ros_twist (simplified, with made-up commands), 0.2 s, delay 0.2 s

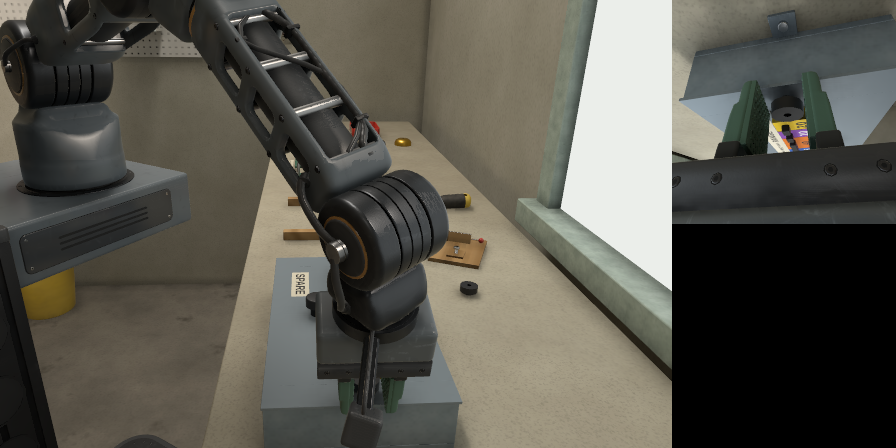R -25 -537 83, 22 15 -96, -56 83 0, 30. Base. Camera -382 -715 404, 80 48 -37, 52 -85 1

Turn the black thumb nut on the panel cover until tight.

twist: {linear: {x: 0.072, y: 0.048, z: -0.001}, angular: {x: 0.00, y: 0.00, z: 0.00}}
gripper: {position: 0.030}
cmd_vel: {linear: {x: 0.000, y: 0.000}, angular: {z: 0.00}}
